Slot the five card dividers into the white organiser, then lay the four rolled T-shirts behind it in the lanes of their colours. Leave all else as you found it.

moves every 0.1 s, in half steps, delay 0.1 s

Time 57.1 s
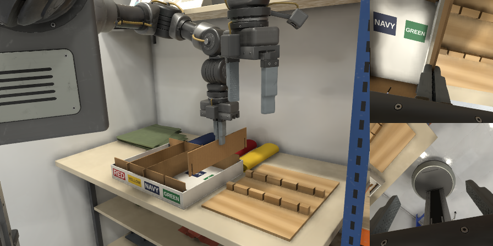C515 R526531385500600500530500405110e532417340 L517579478500600500573500431002e476485520

L412514555
L446512534
L476508516
hold
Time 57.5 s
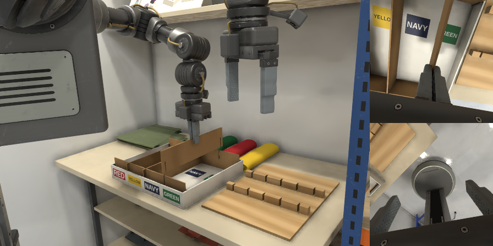C515 R525531385500600500530500405110e532417340 L502582488501600500572499431002e463486526

hold
hold
hold
L498500501
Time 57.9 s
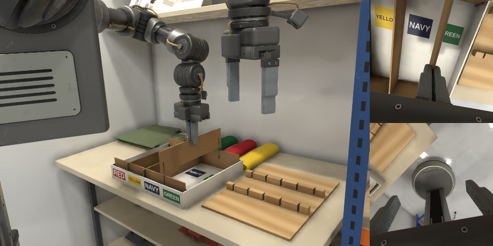C515 R526531385500600500530500405110e532417340 L502582488500600500572500431002e463486526

hold
hold
L502504499
L500512500
